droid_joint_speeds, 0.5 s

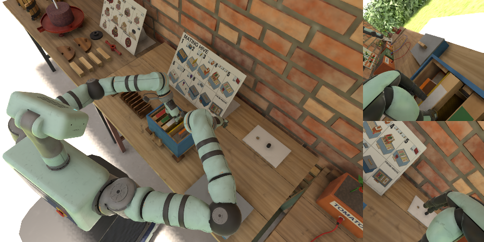R joints 104 98 -78 125 -133 95 -134, 476 -336 257, 0 0 -100, 92 -38 0, 81, tips 13 -10 103, 18 89 104, 3 90 105. L joints 88 15 -53 67 121 -88 -16, 490 -136 145, 0 -2 -100, 26 97 -2, 8, tips 13 -25 104, 13 -54 105, 5 -38 53. Torso joints 212. Base. Camera 14 -480 1071, 45 28 -85, 53 -85 0

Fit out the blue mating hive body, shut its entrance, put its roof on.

[0.00, 0.00, 0.00, 0.00, 0.00, 0.00, 0.00, 0.00, 0.000, 0.000, 0.000, 0.000, 0.000, 0.000, 0.000, 0.000, 0.000, -0.04, -0.01, -0.01, 0.00, -0.04, 0.03, -0.03, 1.00, 0.000, 0.000, 0.000, 0.000, 0.000, 0.000, 0.000, 0.000, 0.000, 0.000, 0.000, 0.000, 0.000]
